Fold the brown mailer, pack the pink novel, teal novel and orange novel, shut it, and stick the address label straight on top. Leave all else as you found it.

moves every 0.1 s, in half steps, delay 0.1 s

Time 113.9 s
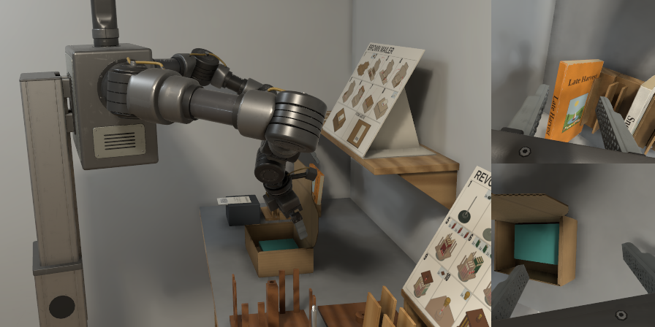C513 R527630633527583549538538415110e521549541 L554631779553584506416554491056e462541778

hold
hold
L502502513
L505504527
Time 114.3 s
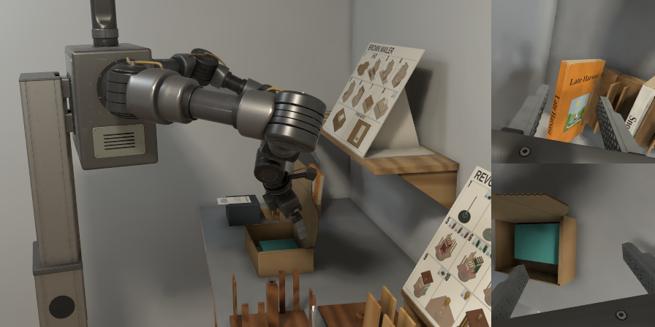C513 R526630633527583549538538415110e521549541 L554631779554584506417555491056e462542778

L506508546
L509510558
L514516558
L520526548500502500500
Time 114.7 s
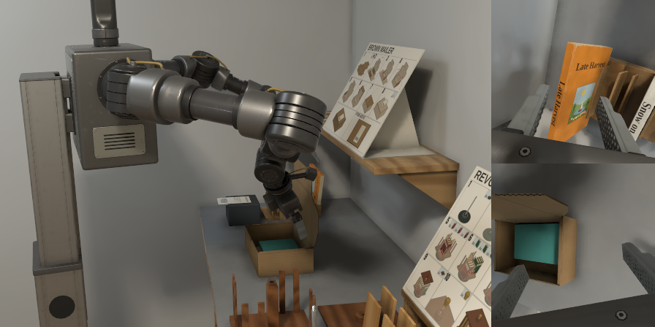C513 R527630633527583549538538415110e521549541 L555633787554584506417554491056e463544777

L521532528
L522532511
L521532503
L521530503500498500490
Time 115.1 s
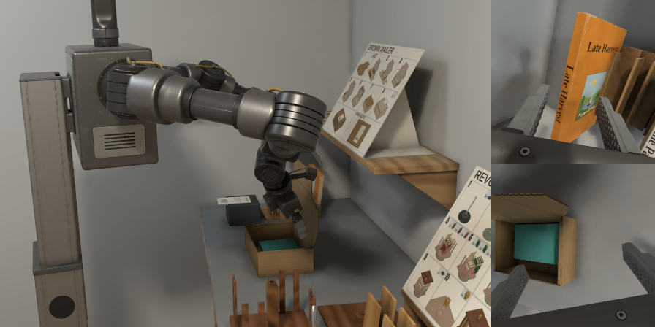C513 R527630633527583549538538415110e521549541 L559639794554584505416554492056e468552771

L514524502
L507514501
hold
L500500500
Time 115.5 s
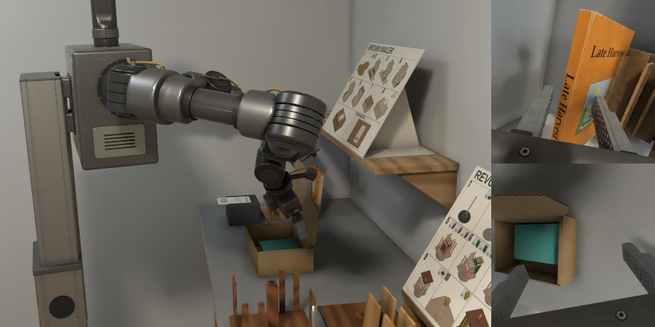C513 R527630633527583549538538415110e521549541 L562644794554584505416554491046e472560763

hold
L500500500502500499494
L502500499
hold
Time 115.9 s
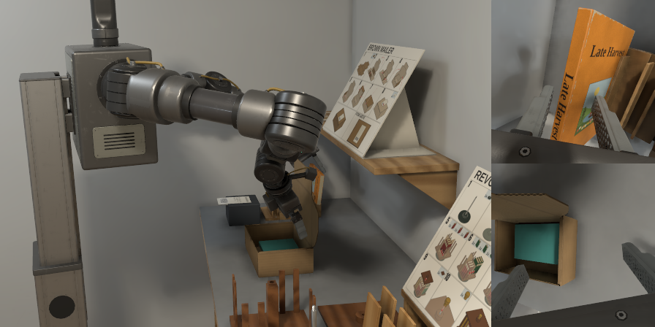C513 R526630633527583549538538415110e521549541 L562644794554584506416554491046e472560763

hold
L500500500
L500500500500500500468
hold
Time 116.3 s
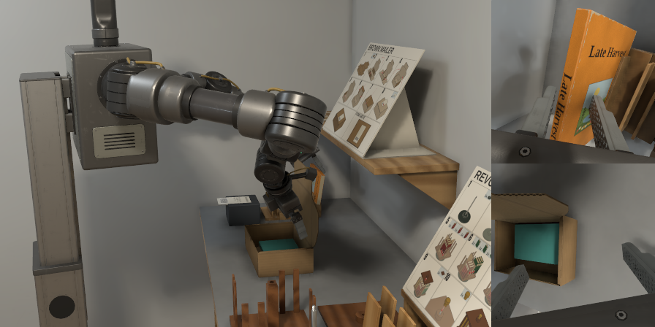C513 R527630633527583549538538415110e521549541 L563644794554584506416554491040e472560763

hold
hold
L510500502
L512496501
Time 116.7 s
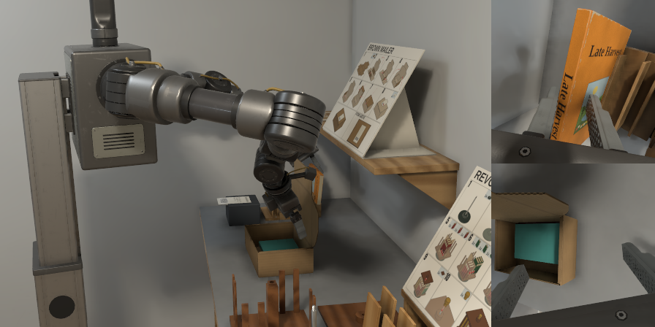C513 R526630633527583549538538415110e521549541 L562643794552585506416553491032e472559763

L514486502
L516476501
L516464501
L514462502
